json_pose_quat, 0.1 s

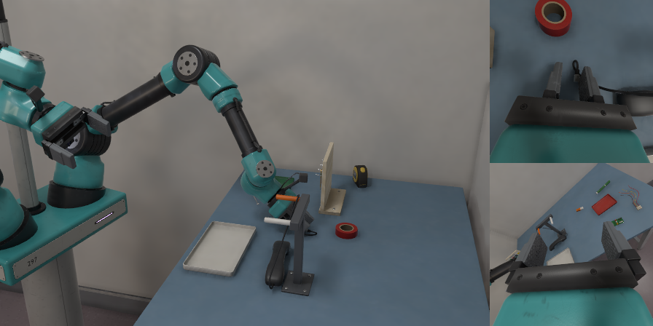R 509 -247 1225, 95 4 -31, -8 -93 -36, 94. L 774 281 849, 79 8 -60, 10 -100 0, 30. Camera 1278 -979 1603, -45 81 -39, 88 48 -1
{"right": {"position": [0.509, -0.247, 1.225], "rotation": [0.126, -0.797, 0.143, -0.573], "gripper": 0.094}, "left": {"position": [0.774, 0.281, 0.849], "rotation": [0.021, -0.894, -0.045, -0.446], "gripper": 0.030}}

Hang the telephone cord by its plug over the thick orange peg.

{"left": {"position": [0.773, 0.281, 0.850], "rotation": [0.021, -0.894, -0.045, -0.445]}}
